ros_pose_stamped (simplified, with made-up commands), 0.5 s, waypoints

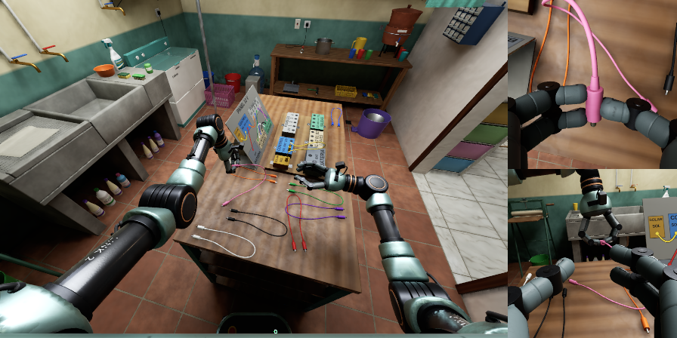R 567 -167 242, 32 95 -4, 95 -32 0, 32, tips 0 -25 145, 12 24 147, -12 24 147. L 678 79 152, 5 -30 -95, -99 12 -9, 8, tips 0 14 128, 12 -11 130, -12 -11 130. Base. Head 0 48. Camera 134 -1 746, 67 0 -74, 0 -100 0
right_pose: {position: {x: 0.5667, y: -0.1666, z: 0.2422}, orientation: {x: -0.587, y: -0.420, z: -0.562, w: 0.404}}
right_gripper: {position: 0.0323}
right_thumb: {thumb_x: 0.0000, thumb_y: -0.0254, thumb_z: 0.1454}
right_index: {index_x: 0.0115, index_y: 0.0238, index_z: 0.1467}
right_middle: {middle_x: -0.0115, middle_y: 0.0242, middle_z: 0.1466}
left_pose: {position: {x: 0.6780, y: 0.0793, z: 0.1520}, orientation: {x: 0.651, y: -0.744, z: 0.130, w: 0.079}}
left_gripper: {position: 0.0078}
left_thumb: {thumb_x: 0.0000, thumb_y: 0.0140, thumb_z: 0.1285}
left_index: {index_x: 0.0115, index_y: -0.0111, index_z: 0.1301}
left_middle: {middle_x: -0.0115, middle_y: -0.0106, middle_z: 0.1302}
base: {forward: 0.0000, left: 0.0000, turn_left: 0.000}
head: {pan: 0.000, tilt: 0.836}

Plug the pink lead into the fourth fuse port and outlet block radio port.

right_pose: {position: {x: 0.5708, y: -0.1691, z: 0.2085}, orientation: {x: -0.587, y: -0.420, z: -0.562, w: 0.403}}
right_gripper: {position: 0.0321}
right_index: {index_x: 0.0115, index_y: 0.0236, index_z: 0.1467}
right_middle: {middle_x: -0.0115, middle_y: 0.0243, middle_z: 0.1466}
left_pose: {position: {x: 0.7005, y: 0.0298, z: 0.2297}, orientation: {x: 0.366, y: -0.879, z: 0.298, w: 0.072}}
left_gripper: {position: 0.0000}
left_thumb: {thumb_x: 0.0000, thumb_y: 0.0016, thumb_z: 0.1213}
left_index: {index_x: 0.0115, index_y: -0.0008, index_z: 0.1247}
left_middle: {middle_x: -0.0115, middle_y: -0.0002, middle_z: 0.1249}
base: {forward: 0.0000, left: 0.0001, turn_left: 0.000}
